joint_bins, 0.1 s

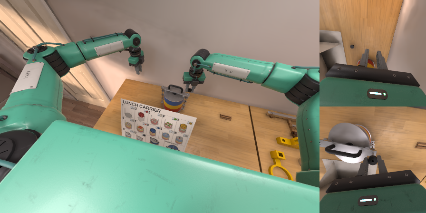R joints 87 22 -98 90 -93 81 -127, 610 -53 233, 0 0 -100, 25 -97 0, 26. L joints 83 45 -88 84 85 -87 121, 672 304 255, 0 0 -100, 99 -13 0, 23. Torso joints 843. Base. Camera 125 19 740, 52 13 -84, 25 -97 0

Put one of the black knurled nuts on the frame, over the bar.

127 128 128 128 127 127 128 39 128 128 128 128 128 128 128 54 128 128 128 128
